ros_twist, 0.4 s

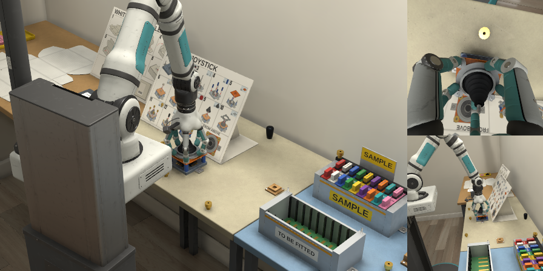R 474 85 867, -1 -1 -100, 82 57 -1, 89, tips 0 -54 146, 40 -14 147, 31 42 146, -31 42 146, -40 -14 147. Base. Camera -980 -1042 2034, 69 50 -52, 59 -81 0

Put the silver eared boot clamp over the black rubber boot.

twist: {linear: {x: 0.000, y: 0.000, z: 0.000}, angular: {x: 0.00, y: 0.00, z: 0.00}}
gripper: {position: 0.114}
thumb: {thumb_x: 0.000, thumb_y: -0.033, thumb_z: 0.000}
index: {index_x: 0.061, index_y: -0.020, index_z: 0.002}
middle: {middle_x: 0.029, middle_y: 0.036, middle_z: 0.001}
ring: {ring_x: -0.026, ring_y: 0.037, ring_z: 0.001}
little: {little_x: -0.058, little_y: -0.019, little_z: 0.003}
cmd_vel: {linear: {x: 0.000, y: 0.000}, angular: {z: 0.000}}
